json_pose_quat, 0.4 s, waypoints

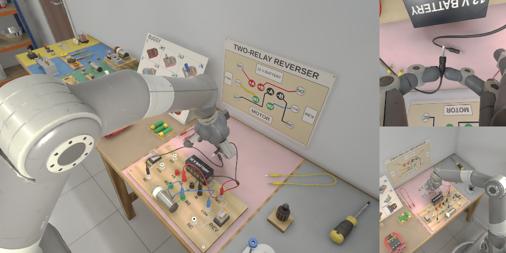R 687 -46 940, 31 -8 -95, 25 97 0, 5, tips 0 -16 157, 30 95 176, 0 12 159, -30 99 175. Base. Camera 212 -388 1553, 52 54 -66, 70 -72 -3
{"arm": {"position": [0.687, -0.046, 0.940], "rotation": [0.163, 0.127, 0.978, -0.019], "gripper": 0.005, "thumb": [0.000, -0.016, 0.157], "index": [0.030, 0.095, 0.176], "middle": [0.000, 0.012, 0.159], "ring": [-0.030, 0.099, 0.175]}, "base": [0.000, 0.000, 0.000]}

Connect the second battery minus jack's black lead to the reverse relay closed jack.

{"arm": {"position": [0.667, -0.036, 0.905], "rotation": [0.173, 0.026, 0.984, -0.003], "gripper": 0.000, "thumb": [0.000, -0.013, 0.155], "index": [0.030, 0.094, 0.176], "middle": [0.000, 0.005, 0.156]}}
